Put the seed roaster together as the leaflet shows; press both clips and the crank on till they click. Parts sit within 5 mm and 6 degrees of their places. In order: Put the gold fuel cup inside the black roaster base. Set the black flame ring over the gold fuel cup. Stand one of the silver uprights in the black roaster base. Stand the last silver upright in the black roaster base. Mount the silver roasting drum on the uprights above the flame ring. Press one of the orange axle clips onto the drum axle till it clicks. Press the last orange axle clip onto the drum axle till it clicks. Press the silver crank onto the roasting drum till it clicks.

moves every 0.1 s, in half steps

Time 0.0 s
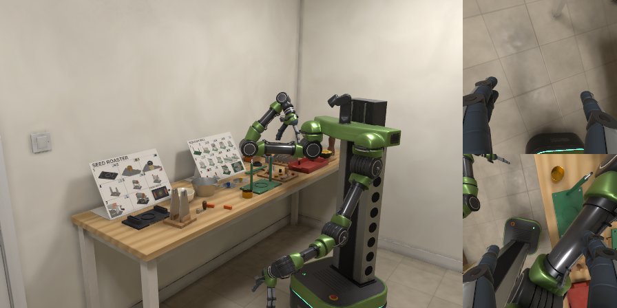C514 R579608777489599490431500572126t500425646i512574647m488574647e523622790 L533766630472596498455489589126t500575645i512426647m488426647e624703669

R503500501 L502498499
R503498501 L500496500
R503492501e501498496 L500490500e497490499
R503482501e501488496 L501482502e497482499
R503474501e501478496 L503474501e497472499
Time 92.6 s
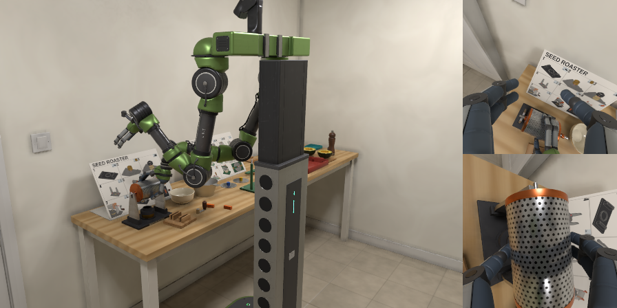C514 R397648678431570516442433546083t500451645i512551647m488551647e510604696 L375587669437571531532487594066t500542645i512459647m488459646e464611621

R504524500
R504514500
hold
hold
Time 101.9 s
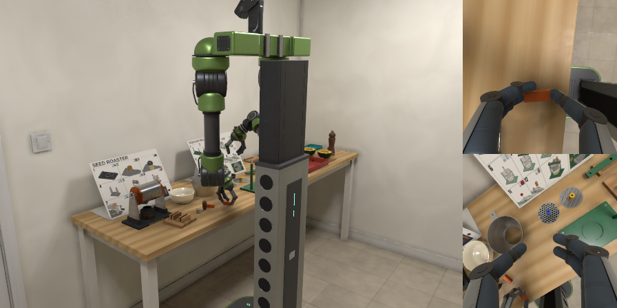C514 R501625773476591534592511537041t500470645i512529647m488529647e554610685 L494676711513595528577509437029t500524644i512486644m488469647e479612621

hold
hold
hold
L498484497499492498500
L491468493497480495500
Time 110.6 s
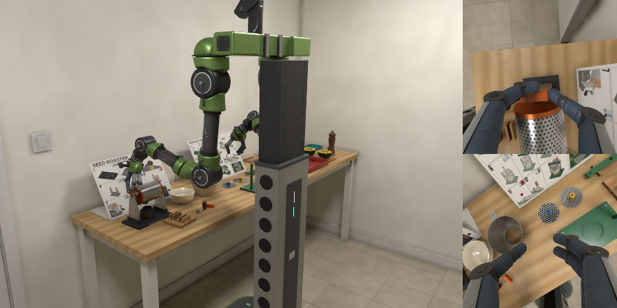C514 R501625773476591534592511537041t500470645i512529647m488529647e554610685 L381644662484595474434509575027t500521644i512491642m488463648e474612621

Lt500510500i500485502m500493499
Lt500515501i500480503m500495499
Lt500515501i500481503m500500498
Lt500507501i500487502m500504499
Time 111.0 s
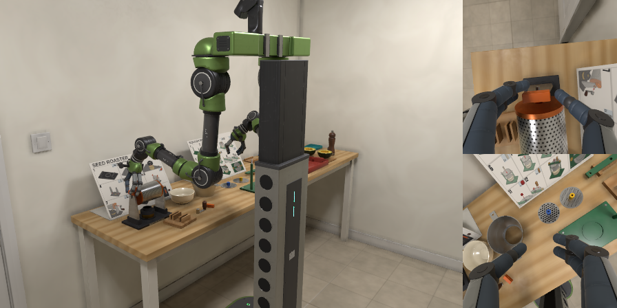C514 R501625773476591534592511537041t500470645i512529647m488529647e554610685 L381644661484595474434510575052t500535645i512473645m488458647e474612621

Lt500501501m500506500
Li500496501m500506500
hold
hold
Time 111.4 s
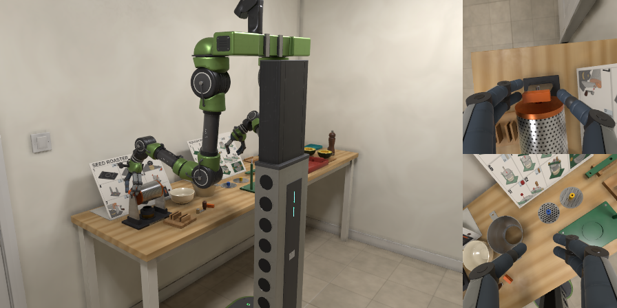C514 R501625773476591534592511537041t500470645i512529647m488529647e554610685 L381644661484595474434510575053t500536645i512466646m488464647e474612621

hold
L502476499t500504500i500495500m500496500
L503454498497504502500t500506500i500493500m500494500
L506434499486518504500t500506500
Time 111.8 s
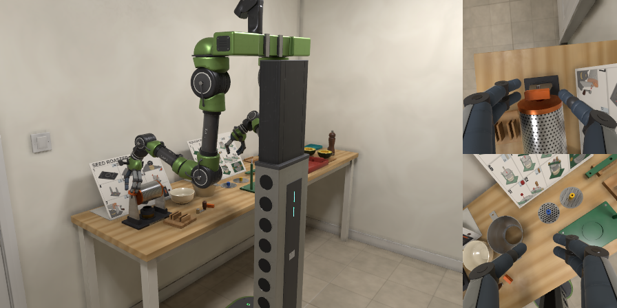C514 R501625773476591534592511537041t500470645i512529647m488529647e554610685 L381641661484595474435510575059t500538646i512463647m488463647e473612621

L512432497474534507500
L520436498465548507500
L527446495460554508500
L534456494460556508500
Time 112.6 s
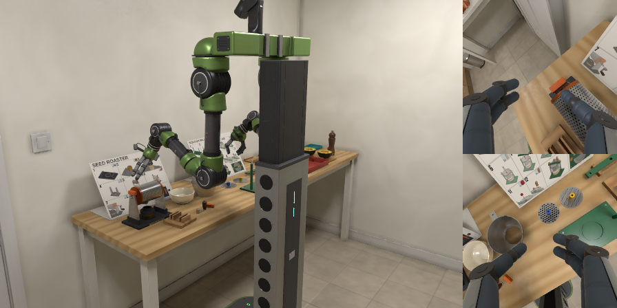C514 R501625773476591534592511537041t500470645i512529647m488529647e554610685 L391625659452575455487545588066t500542646i512459647m488460647e478612619

L555494490462564502500
L558500491461564500500
L560506492461564500500
L560510495463564501500
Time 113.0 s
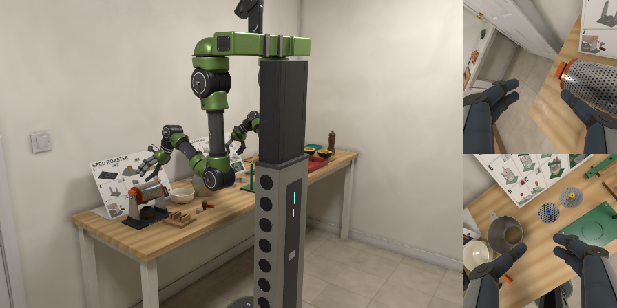C514 R501625773476591534592511537041t500470645i512529647m488529647e554610685 L399625658437566459515562577066t500542646i512459647m488460647e486612611

L560512495465564500500
L559514497468564501500
L560516499469564500500
L561518501469566500500
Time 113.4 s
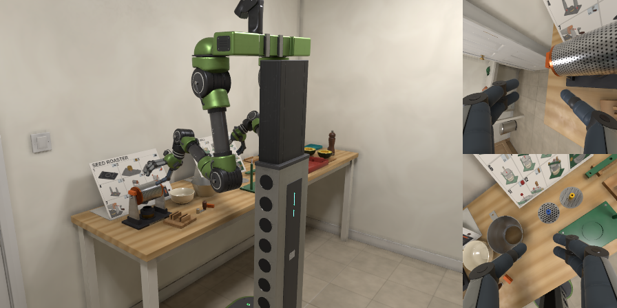C514 R501625773476591534592511537041t500470645i512529647m488529647e554610685 L410627659422558476542577548066t500542646i512459647m488460647e493609599

L560520503471566499500
L559522504472566500500
L555522507474564499500
L555522509475564501500
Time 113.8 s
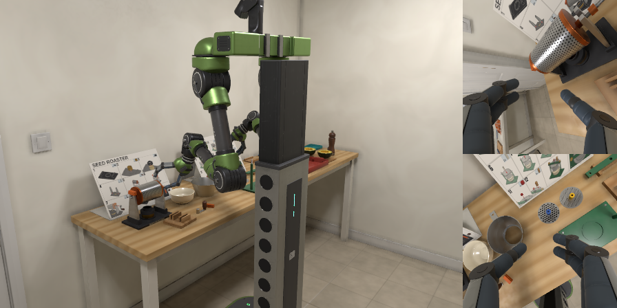C514 R501625773476591534592511537041t500470645i512529647m488529647e554610685 L420631660417556498555582516066t500542646i512459647m488460647e497605586

L555524514477564500500
L553524515477564500500
L552524517478564502500
L551524519479564501500
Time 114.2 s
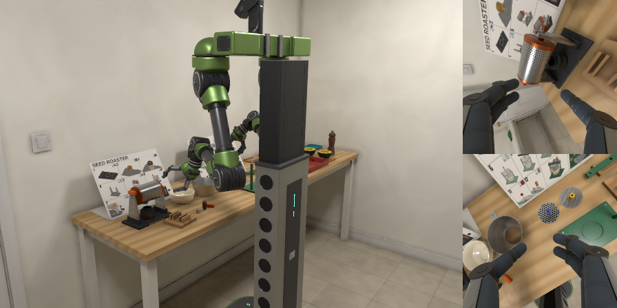C514 R501625773476591534592511537041t500470645i512529647m488529647e554610685 L428635663419556518555583487066t500542646i512459647m488460647e497601577

L551524523480564502500
L550524526480562502500
L550524528480564505500
L546524531481564504500
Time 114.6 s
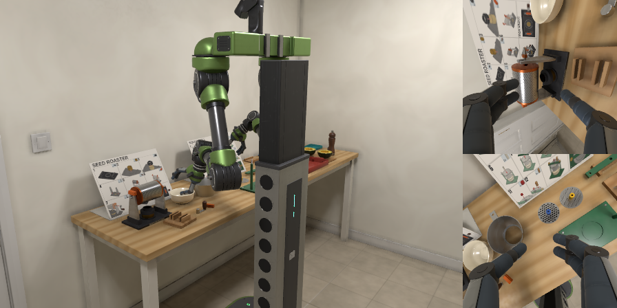C514 R501625773476591534592511537041t500470645i512529647m488529647e554610685 L438639669431559543540580455066t500542646i512459647m488460647e493598571

L545522532481564504500
L544522534480564505500
L543522537481564507500
L541522541482566509500
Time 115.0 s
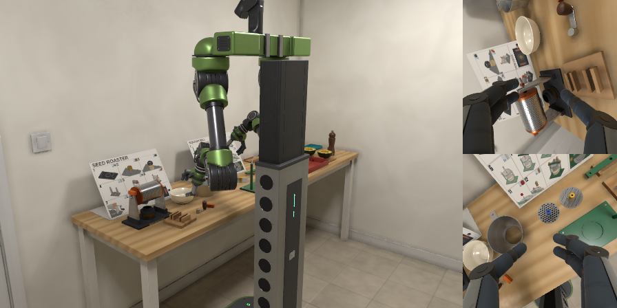C514 R501625773476591534592511537041t500470645i512529647m488529647e554610685 L446644675449563559516574435066t500542646i512459647m488460647e490598570

L539520542482566509500
L538518545480566510500
L538518547478566511500
L535518551479566512500
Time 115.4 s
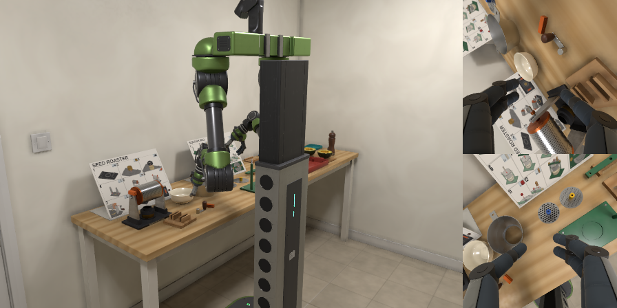C514 R501625773476591534592511537041t500470645i512529647m488529647e554610685 L453647683470568567485566426066t500542646i512459647m488460647e487600573

L535518554478568513500
L532518553477568516500
L533518555477568516500
L531518556475568517500
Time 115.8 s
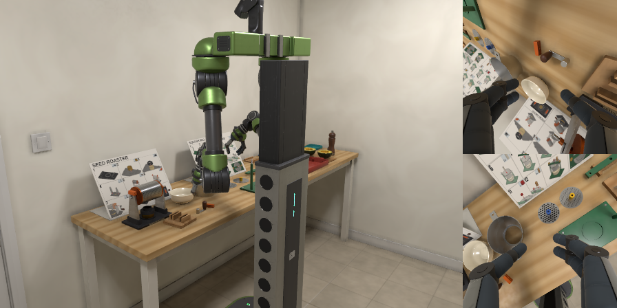C514 R501625773476591534592511537041t500470645i512529647m488529647e554610685 L458650691488574566454555430066t500542646i512459647m488460647e484605582

L527518554477564516500
L518512538484544512500
L510506520492524507500
hold
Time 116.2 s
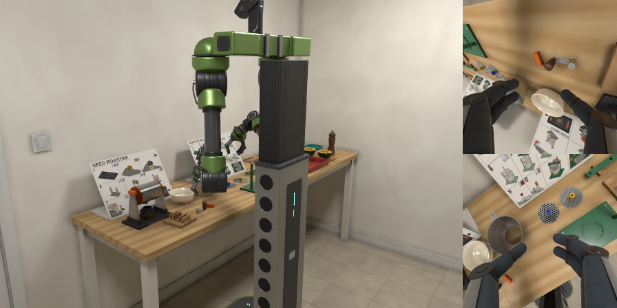C514 R501625773476591534592511537041t500470645i512529647m488529647e554610685 L462653699501581559431543442066t500542646i512459647m488460647e482608590

L502498499
hold
hold
L510506520491520508500
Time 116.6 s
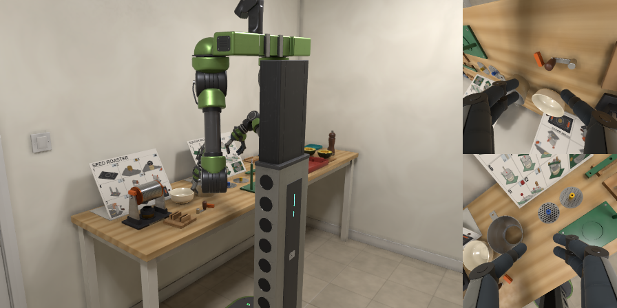C514 R501625773476591534592511537041t500470645i512529647m488529647e554610685 L462653699501581559430543443066t500542646i512459647m488460647e482608590

L517514541481542516500
L522520557475560520500
L522524557471564522500
L519526551469562523500
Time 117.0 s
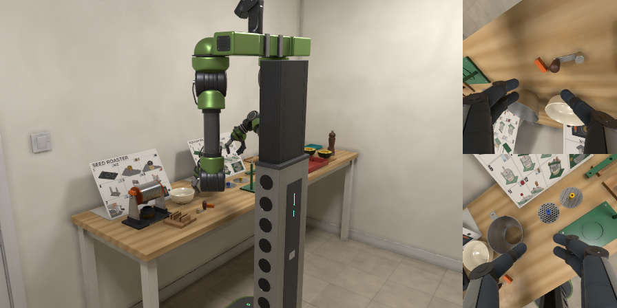C514 R501625773476591534592511537041t500470645i512529647m488529647e554610685 L465656706508588547413530461066t500542646i512459647m488460647e480611601

L519530547468560521500
L516536542468558521500
L515542537467558520500
L512550532467554520500
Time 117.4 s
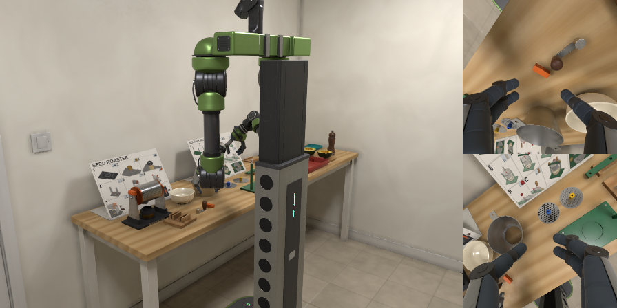C514 R501625773476591534592511537041t500470645i512529647m488529647e554610685 L468663714509597523401511494066t500542646i512459647m488460647e479612615

L513556525469550519500
L509556518478536513500
L505552509488520507500
L504534502495508503500
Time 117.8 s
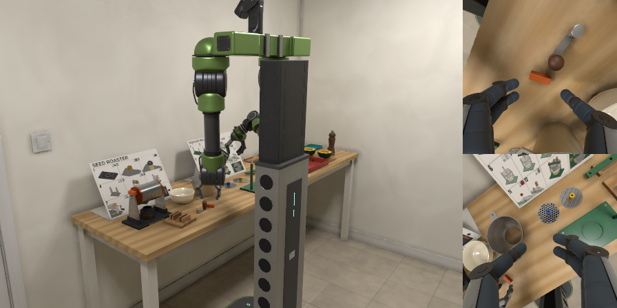C514 R501625774476591534592511537041t500470645i512529647m488529647e554610685 L469673717506599509401504513066t500542646i512459647m488460647e479612624

hold
hold
L501500497
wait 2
L501516497502500499500t500499500i500501500m500501500
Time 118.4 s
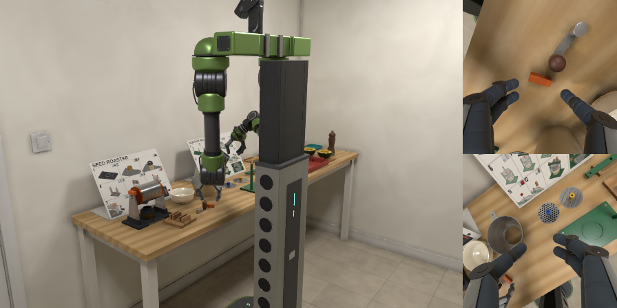C514 R501625773476591534592511537041t500470645i512529647m488529647e554610685 L469674717505599509401504513066t500542646i512459647m488460647e479612624

L501534495t500494500i500504500m500504500
L501544495t500497500i500503500m500503500
L502540496t500496500i500504500m500504500
L503526501t500489498i500509499m500509499
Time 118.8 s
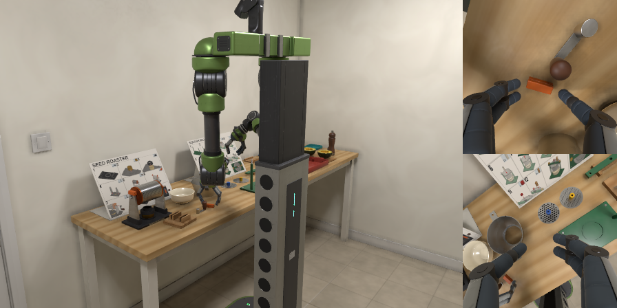C514 R501625773476591534592511537041t500470645i512529647m488529647e554610685 L469680717506599509401505513059t500538646i512462647m488462647e479612624

Lt500496500i500502500m500503500
Lt500501500m500499500
Lm500497500
Lt500496500i500504500m500505500
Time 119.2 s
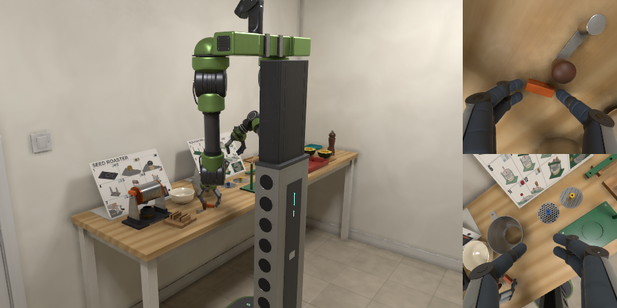C514 R501625773476591534592511537041t500470645i512529647m488529647e554610685 L470682717506599509401504513052t500535645i512465647m488465647e480612625

Lt500488500i500512500m500512500
Li500512500m500512500
Lt500498500i500502500m500502500
Lt500495498i500504498m500502499
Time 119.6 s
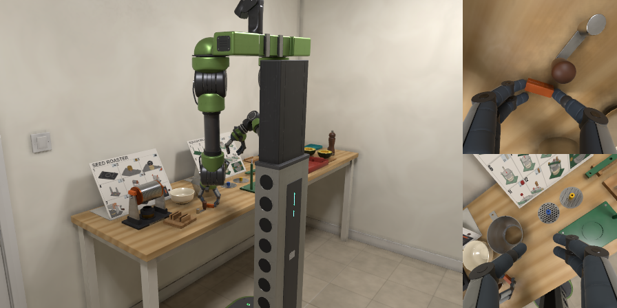C514 R501625773476591534592511537041t500470645i512529647m488529647e554610685 L470682717506599509401505513037t500527646i512471647m488475647e480612625

Lt500489496i500510497m500506498
L501498497t500485495i500513497m500510497
L501486497t500487496
L501474497t500487496i500517496m500507498
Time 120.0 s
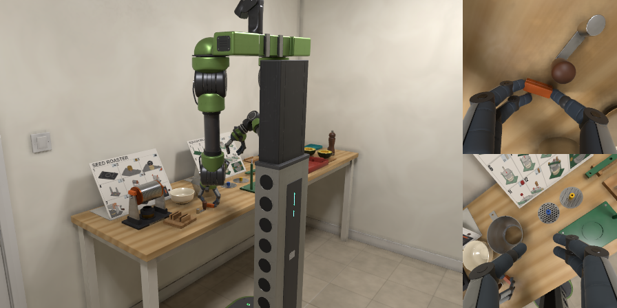C514 R501625773476591534592511537041t500470645i512529647m488529647e554610685 L470682717506599509401505513032t500524644i512470647m488481644e480612624

L501462497t500488497i500519495
L501460497i500520495
L501470497
L500484500
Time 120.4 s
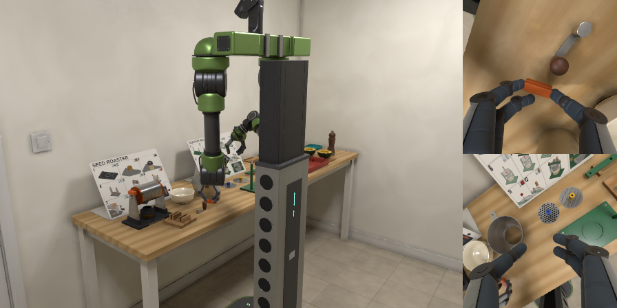C514 R501625773476591534592511537041t500470645i512529647m488529647e554610685 L470676717506599509401505513029t500524644i512469647m488486643e479612623

hold
hold
hold
L501478497
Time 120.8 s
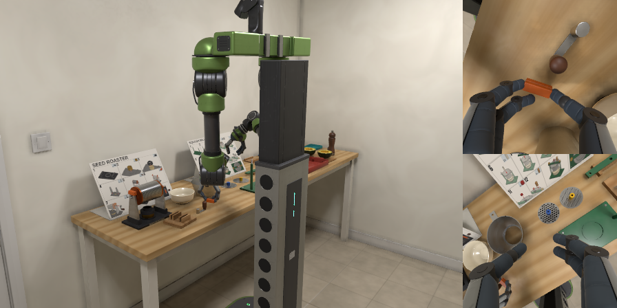C514 R501625773476591534592511537041t500470645i512529647m488529647e554610685 L469675717506599509401505513029t500524644i512469647m488486643e479612624

L498456497498500501500
L484428493495504503500
L468408489491506505500
L446400484487510505500
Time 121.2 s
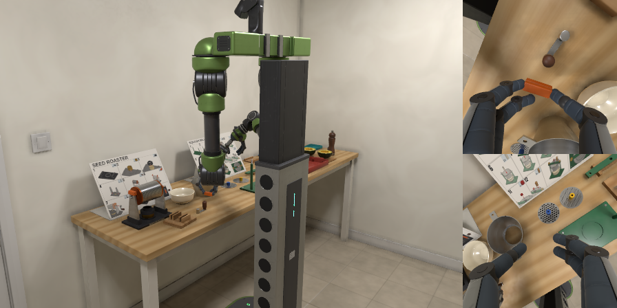C514 R501625773476591534592511537041t500470645i512529647m488529647e554610685 L466663716504600506401503515029t500524644i512469647m488486643e479612624

L428404478485510507500
L413414471484512508500
L403422467484512508500
L395432465485512509500
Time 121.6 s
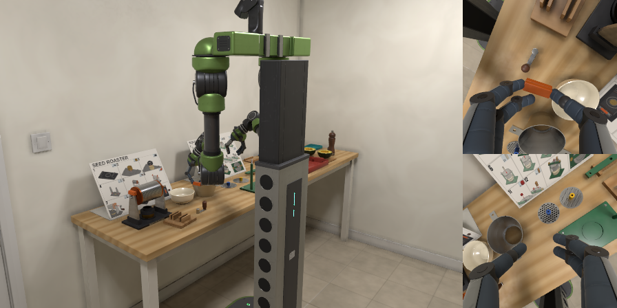C514 R501625773476591534592511537041t500470645i512529647m488529647e554610685 L451648711501600497402501522029t500524644i512469647m488486643e478612626

L392440464485512509500
L387448463485512509500
L385452464483512510500
L384460462483514510500
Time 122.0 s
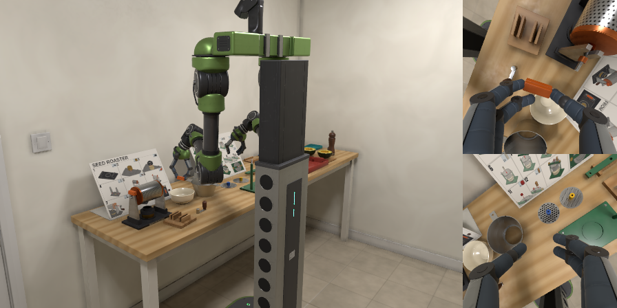C514 R501625773476591534592511537041t500470645i512529647m488529647e554610685 L431639705495599487404499529029t500524644i512469647m488486643e476611628

L384466462481514511500
L387478463479516512500
L398492466479516512500
L430512477485512509500
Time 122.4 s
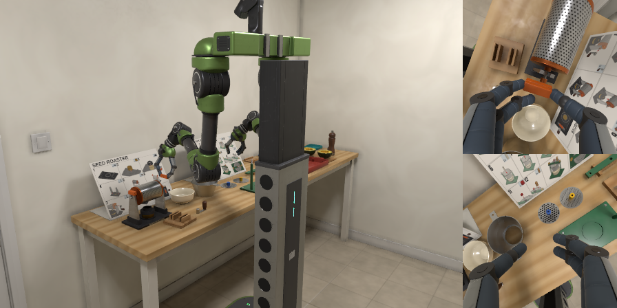C514 R501625773476591534592511537041t500470645i512529647m488529647e554610685 L412636699488596477407497538029t500524644i512469647m488486643e472611632

L467528487491508505500
L491526493
L501514497
hold
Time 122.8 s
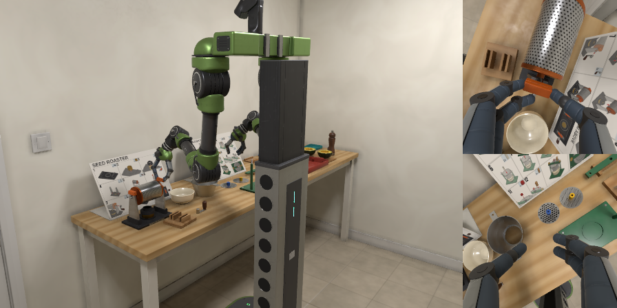C514 R501625773476591534592511537041t500470645i512529647m488529647e554610685 L410640698486596475408497540029t500524644i512469647m488486643e472611632

hold
hold
L499502498498500501500
L499504498
L500508496
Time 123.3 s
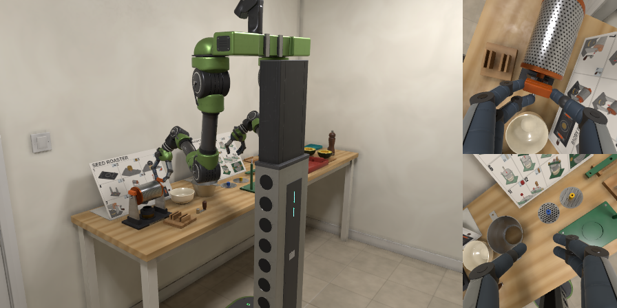C514 R501625773476591534592511537041t500470645i512529647m488529647e554610685 L409640698485595474408497540029t500524644i512469647m488486643e472611632

L500510496
L500510496
L500510496
L499506494
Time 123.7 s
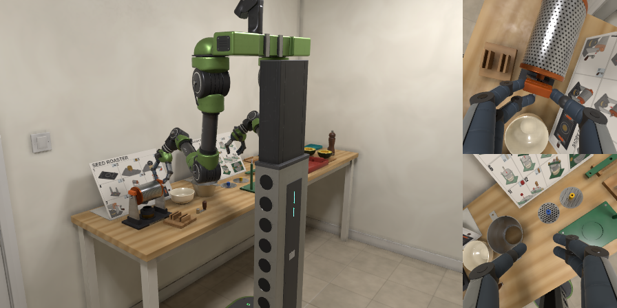C514 R501625773476591534592511537041t500470645i512529647m488529647e554610685 L409642698485595474408497540029t500524644i512469647m488486643e472611631

L496504493t500489498i500521494
L495500491
L494498490502500499500
L496498489509500492500
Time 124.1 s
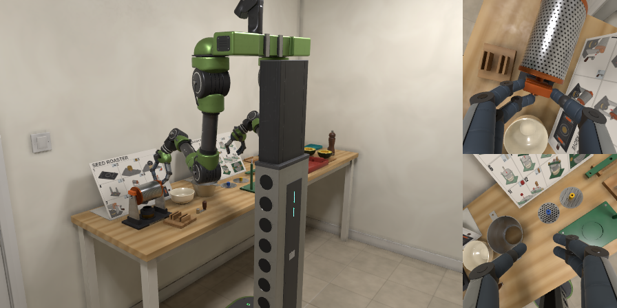C514 R501625773476591534592511537041t500470645i512529647m488529647e554610685 L408643696486596474408497540029t500524645i512470647m488486643e472611630

L493498488520500486500
L493498488527500479500
L493500488534500475500
L496500489536500474500
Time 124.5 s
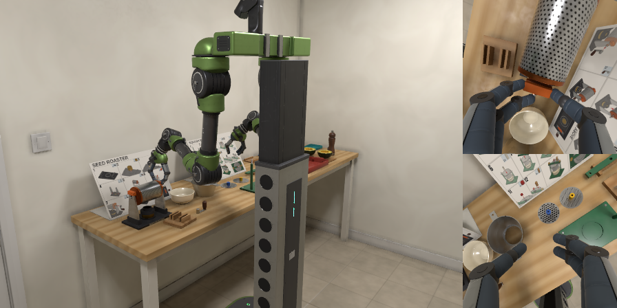C514 R501625773476591534592511537041t500470645i512529647m488529647e554610685 L407643695498599490408502540029t500524645i512470647m488486643e473611627

L498502492532500476500
L501502497525500483500
L503504501514500489500
L504504502
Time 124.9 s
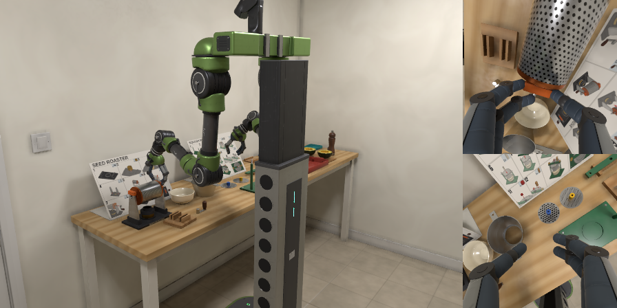C514 R501625773476591534592511537041t500470645i512529647m488529647e554610685 L407643695508600503409506541029t500524645i512470647m488486643e474612624

hold
L502502499
L502502499
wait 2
Lt500479492i500527491m500507498
Lt500470486i500534487m500514494
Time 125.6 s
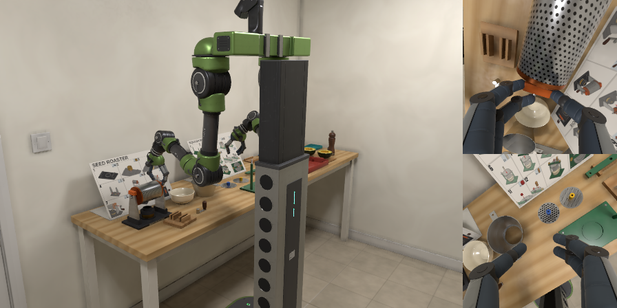C514 R501625773476591534592511537041t500470645i512529647m488529647e554610685 L408644696508600504409506541028t500524645i512470647m488487643e474612624

L502510499
L502518499i500536486m500509496
L502524496t500475490m500502500
L504526495t500476490i500539486
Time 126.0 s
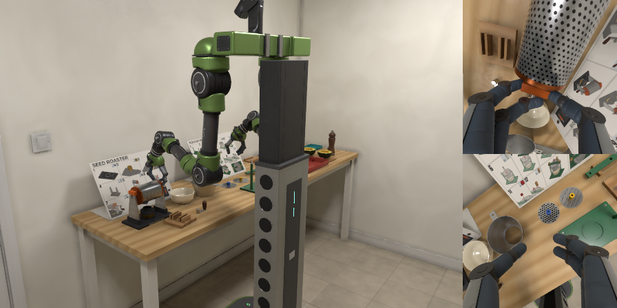C514 R501625773476591534592511537041t500470645i512529647m488529647e554610685 L407644696508600504409506541020t500520643i512467646m488499638e474612624

L504526495t500478491i500537487m500499501
L504522495t500475488i500532491m500498501
L504510495t500476489m500498501
L504494495
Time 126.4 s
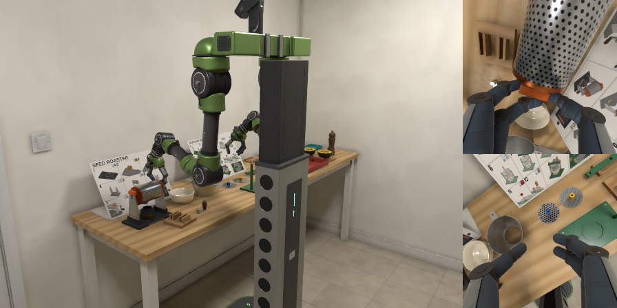C514 R501625773476591534592511537041t500470645i512529647m488529647e554610685 L407646696508600504409506541020t500519642i512466647m488497639e474612624

L504486495i500535490m500501500
L502482496t500477490i500537489m500503499
L503480498
L503480498
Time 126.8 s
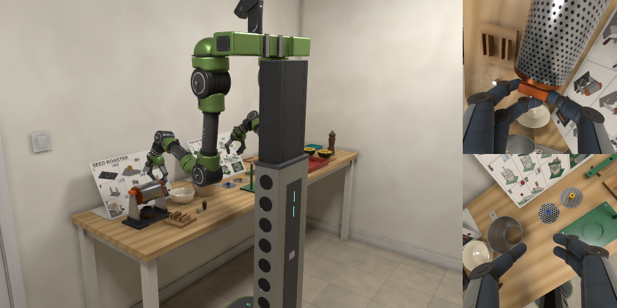C514 R501625773476591534592511537041t500470645i512529647m488529647e554610685 L407644695508600504409506541019t500517642i512464648m488498639e474612624

L502486499t500480492i500538488m500501500
Lt500482493i500535490m500499501
Lt500483494i500534491m500498501
Lt500485494i500532491m500497501
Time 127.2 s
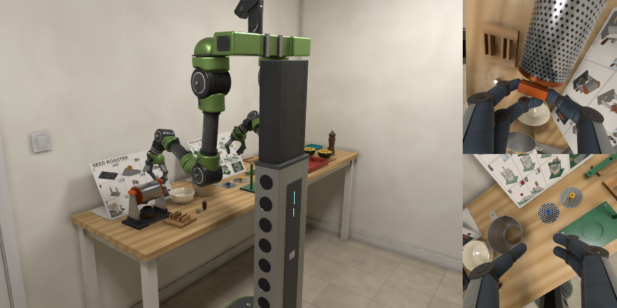C514 R501625773476591534592511537041t500470645i512529647m488529647e554610685 L408642696508600504409506541019t500517643i512464648m488498640e473612625

Lt500487495i500530492m500496501
Lt500489496i500529493m500496502
L502494499t500490497i500528493m500496501
L502488499t500491497i500527493m500495502
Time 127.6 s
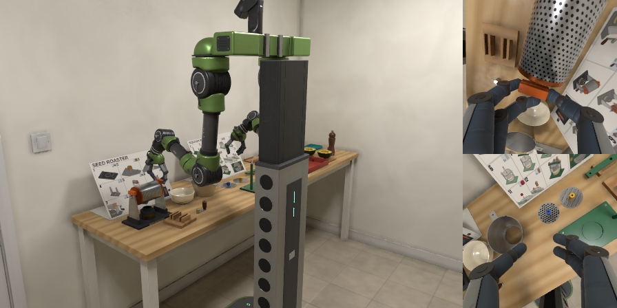C514 R501625773476591534592511537041t500470645i512529647m488529647e554610685 L408642695508600504409506541022t500518643i512464648m488494641e473612625

L502480499i500527493m500495502
L502478499
L502480499i500525494
hold
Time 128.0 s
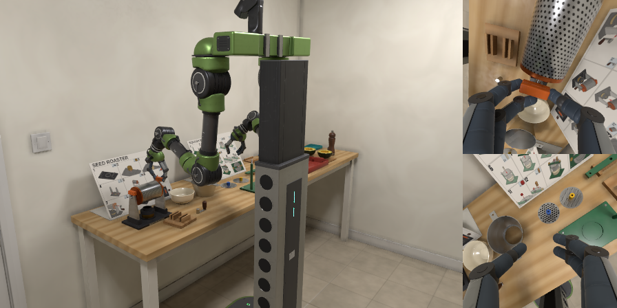C514 R501625773476591534592511537041t500470645i512529647m488529647e554610685 L408639696508600504409506541025t500520644i512466648m488489643e473612625

Li500524494
hold
L501498497
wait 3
L502500499498500504500
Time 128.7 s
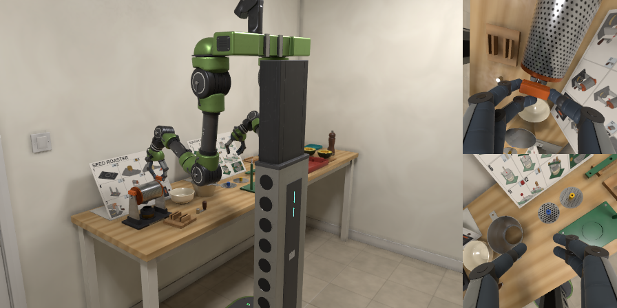C514 R501625773476591534592511537041t500470645i512529647m488529647e554610685 L408638696508600504409506541025t500520644i512466648m488489643e472612626

L503502501492500507500
L504504502489500509500
L505504504487500510500t500490497m500499500
L504504502487500510500
